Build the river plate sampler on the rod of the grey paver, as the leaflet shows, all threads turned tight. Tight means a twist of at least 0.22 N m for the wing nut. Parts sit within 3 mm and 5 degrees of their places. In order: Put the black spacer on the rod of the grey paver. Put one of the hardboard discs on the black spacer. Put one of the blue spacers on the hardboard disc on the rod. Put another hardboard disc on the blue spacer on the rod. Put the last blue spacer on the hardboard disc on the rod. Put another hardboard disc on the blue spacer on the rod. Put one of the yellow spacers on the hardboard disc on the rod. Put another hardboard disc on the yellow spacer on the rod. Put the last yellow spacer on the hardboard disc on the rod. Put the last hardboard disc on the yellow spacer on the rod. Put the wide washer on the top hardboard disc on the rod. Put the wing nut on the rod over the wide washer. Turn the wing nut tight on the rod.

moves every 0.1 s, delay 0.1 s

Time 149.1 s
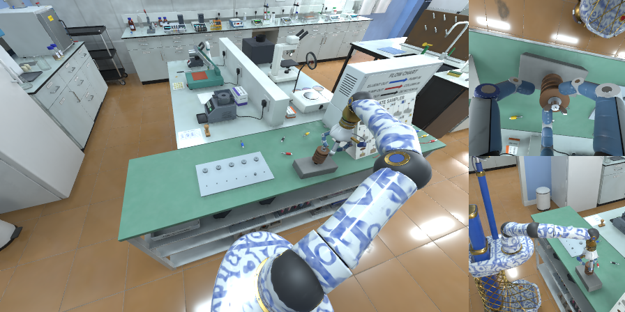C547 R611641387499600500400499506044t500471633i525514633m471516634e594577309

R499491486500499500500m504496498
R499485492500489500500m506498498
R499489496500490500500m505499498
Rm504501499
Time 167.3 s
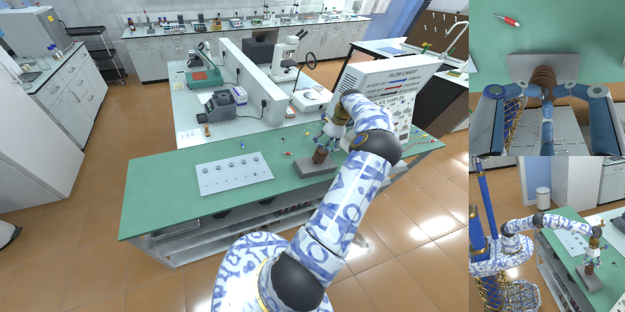C547 R606642394499600500595501470022t500480633i516509633m485510632e579570318

Rt500508495m493490499
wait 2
Rm492489499
Rt500509495
hold
Rt500509494
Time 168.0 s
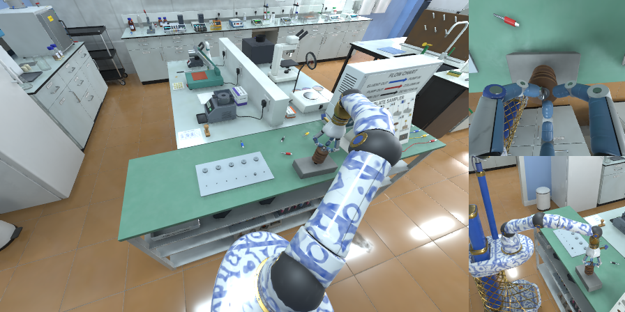C547 R606642394500600500595500470022t500480633i516509633m485510632e579570318

R500499500500501500500t500509494
R499499500500496500500m492488499
R499499501500491499500t500510494
R498499501500489499500m492489499
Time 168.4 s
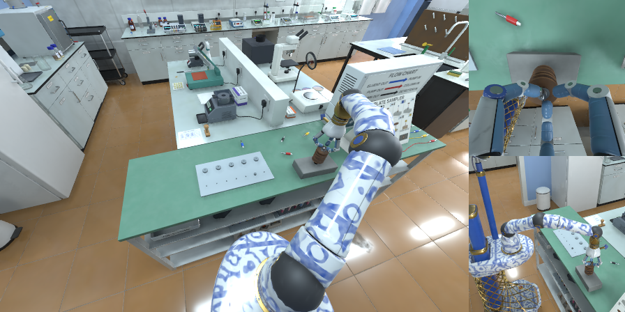C547 R606642394499600500597501475021t500481633i516509633m484509632e579570318

R497499501500487500500
R497499500500482500500
R497498500500478500500m495490499
R497498500500475500500t500506495
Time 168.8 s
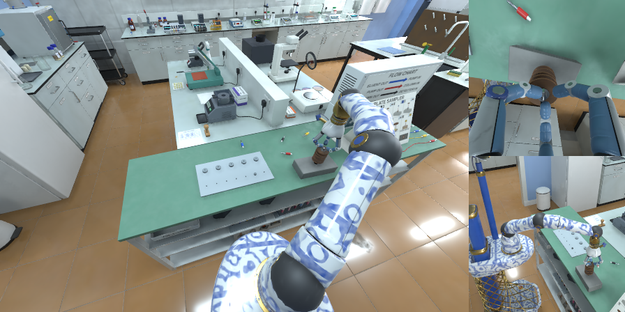C547 R605642395500600500600500500020t500485632i516509633m481508633e580570318

R497498499500475500500t500504496m497491499
R497496499499477500500t500502498
R498492499499480500500t500500499
R497488500500481500500t500498501m501495498
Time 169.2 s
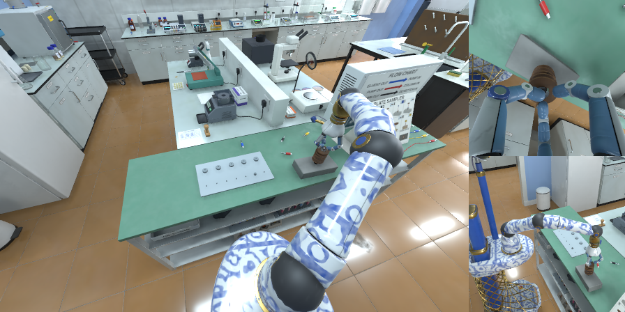C547 R604641395500600500594500535019t500488628i516509633m478504634e580571318

R497486499500483500500t500495504m503497498
R498491499500489500500t500495504m504499498
R500497500t500496503m503505500
Rm503507501
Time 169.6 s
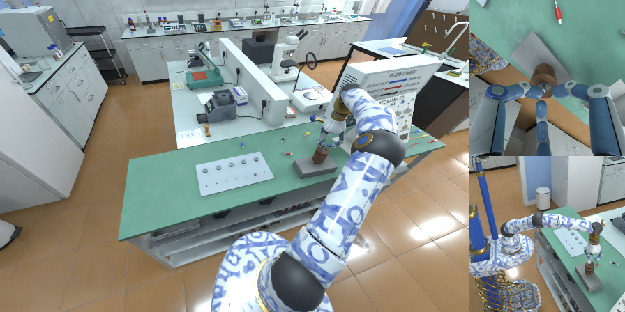C547 R604637395500600500584500554020t500483632i516509633m481501632e580569317

Rm503507501
R500499500t500497500i502501500m500505500
R500494500500498500500t500492500i507504500m494506500
R500488499500495500500t500487501i511506500m488507500e502500499
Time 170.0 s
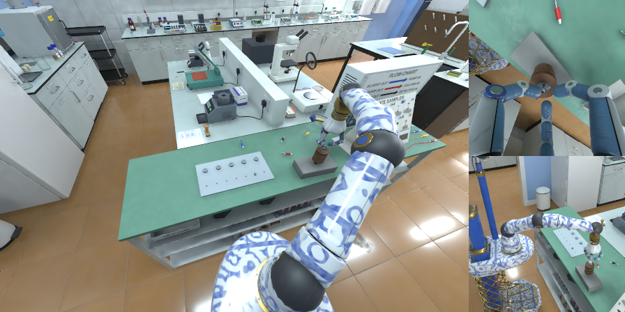C547 R604636395500600500584500554023t500480633i517510633m483509633e580570317

R501479496500491500500t500486505i514508507m485509507
R503473493502488500500t500484511i516509513m484509513
R504475488507488501500t500484512i513507511m488507511
R505481482512490502500t500484508i515509507m485509507
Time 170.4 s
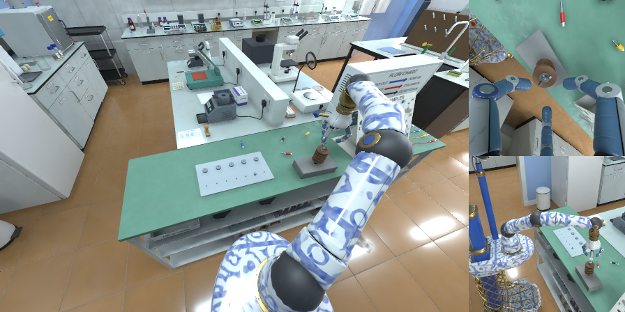C547 R604627393500600503576498565063t500461641i534520643m465520642e580567315

R507484478515491502500t500484503i514508502m486508502
R507486476515491502500t500489500
R507487475515490502500m495503500
R507486475515490502500t500498500i502501500e507484450
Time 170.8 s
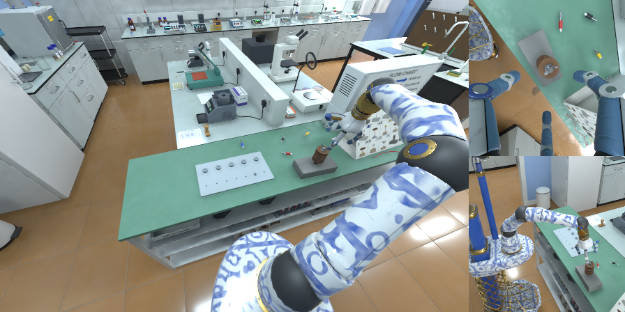C547 R607621384496597524566484574097t500444646i549528646m451528646e583554295

R508486475515491502500t500499500e507490451
R508487475515491502500
R507489477514491502500
R507489479513492502500
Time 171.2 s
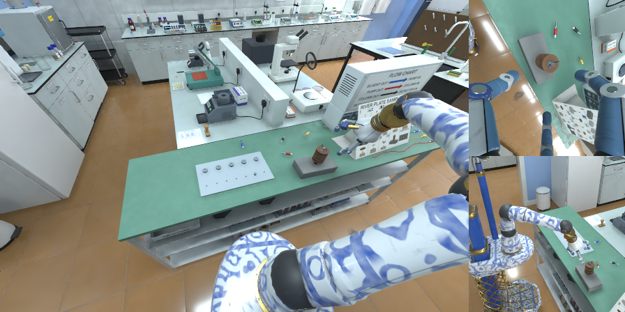C547 R609615374490589544556468577099t500442646i550529646m450529646e585549274

R505492485510494502500
R503495490506496502500
R502497496503498501500
hold
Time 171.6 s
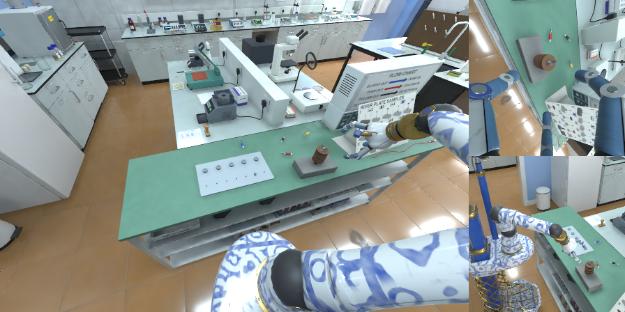C547 R611612368485583554550459576099t500442646i550529646m450529646e587550262

R500500500
hold
hold
hold
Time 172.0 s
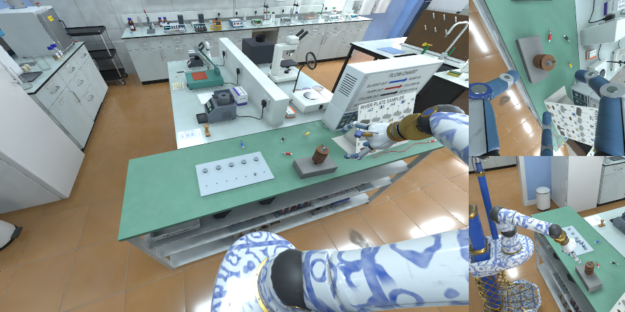C547 R611611368485582555550459576099t500442646i550529646m450529646e587550261

hold
hold
hold
hold
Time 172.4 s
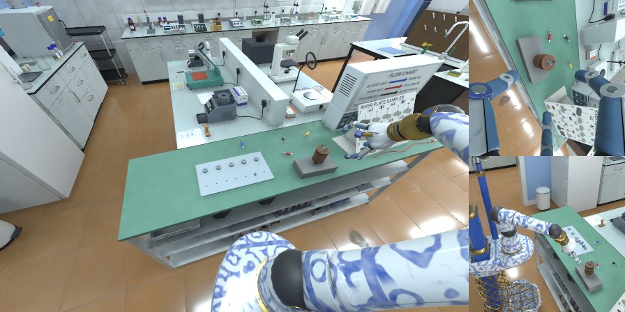C547 R611612368485582555550459576099t500442646i550529646m450529646e588550261

done
